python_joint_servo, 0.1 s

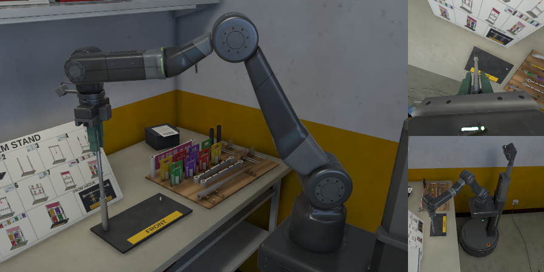R joints -37 41 53 0 86 -169, 579 310 285, 0 0 -100, 44 -90 0, 20. Torso joints 467. Base. Camera -225 885 708, 56 -73 -38, -79 -61 1
arm.servo_j([-0.646, 0.716, 0.926, -0.001, 1.503, -2.955])
arm.gripper.move(0.020)
torso.move(0.467)
base.move(0.000, 0.000, 0.000)

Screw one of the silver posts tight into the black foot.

arm.servo_j([-0.646, 0.715, 0.927, -0.001, 1.502, -2.954])
arm.gripper.move(0.000)
